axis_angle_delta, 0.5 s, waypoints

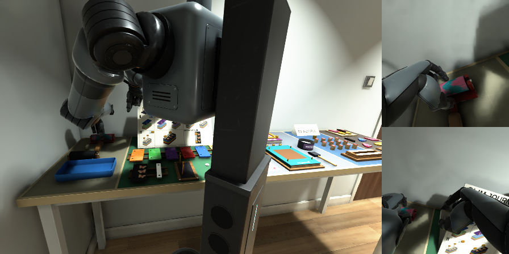R 540 -127 202, 20 20 -96, 54 -84 -6, 10, tips 16 29 123, 25 65 124, 6 45 63, -14 43 56. L 698 -41 30, -5 -8 -100, -90 44 1, 29, tips 17 -15 124, 26 -78 125, 6 -44 75, -13 -40 66. Base. Camera -236 431 389, 54 -79 -29, -82 -58 4

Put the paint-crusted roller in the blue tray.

right position: 0.0 0.0 0.0; rotation: 0.06 0.97 -0.25 0.3; gripper: 0.0; thumb: 0.2 1.0 -0.2; index: -0.1 -1.0 -0.3; middle: 0.0 0.0 0.1; ring: 0.0 0.0 0.0
left position: 0.0 0.0 0.0; rotation: 0.04 0.01 -1.00 0.5; gripper: 0.4; thumb: 0.1 -1.1 -0.1; index: -0.1 1.1 -0.1; middle: 0.0 0.0 -0.1; ring: 0.0 0.0 0.0
base: 0.0 0.0 0.0
